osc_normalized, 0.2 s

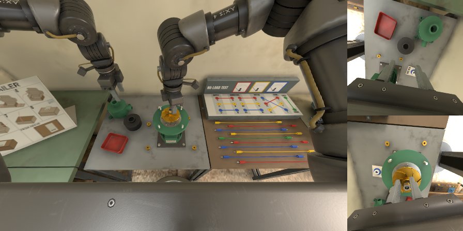R 449 1 254, 0 0 -100, -95 -30 0, 24. L 517 250 281, 0 0 -100, 100 1 0, 53. Base. Head 0 55. Camera 123 -2 666, 57 0 -82, 0 -100 0

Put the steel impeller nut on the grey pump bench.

[-0.019, 0.049, 0.010, 0.000, 0.000, 0.000, 0.56, 0.000, 0.000, 0.000, 0.000, 0.000, 0.000, 0.03, 0.000, 0.000, 0.000, 0.000, 0.000]
